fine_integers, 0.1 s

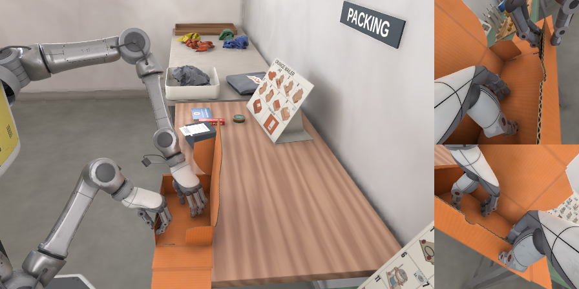R 527 -79 53, 9 -1 -100, 99 -8 9, 6, tips 17 40 133, 20 63 135, 6 61 133, -11 59 131. L 618 36 19, 6 3 -100, -58 82 -1, 56, tips 13 -15 134, 25 -88 135, 7 -87 135, -11 -88 131. Base. Camera 635 -820 756, 8 86 -51, 100 -8 1
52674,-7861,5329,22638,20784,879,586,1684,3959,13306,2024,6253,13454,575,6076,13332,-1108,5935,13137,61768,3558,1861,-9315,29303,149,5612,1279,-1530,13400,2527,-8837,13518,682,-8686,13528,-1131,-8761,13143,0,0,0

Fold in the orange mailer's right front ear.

52960,-7915,5085,23158,20197,820,447,1701,4099,13177,1943,6496,13455,653,6294,13323,-1108,6234,13137,61762,3621,-166,-9337,29278,72,4112,1545,-3156,13259,2513,-9318,13596,680,-8629,13526,-1125,-8721,13135,0,-22,-6
